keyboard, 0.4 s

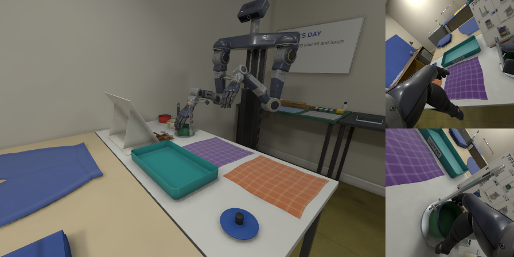R -43 351 1081, -11 99 5, -50 -1 -86, 96, tips 15 -20 118, 21 115 119, 4 115 121, -13 114 117, -28 109 99. L 195 196 1005, -9 98 -15, 51 17 84, 96, tips 15 12 123, 21 -106 124, 4 -106 125, -13 -107 122, -28 -104 102. Base. Camera 399, 0 32 95, 100 0 0

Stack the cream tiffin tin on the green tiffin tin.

R> a1 r35
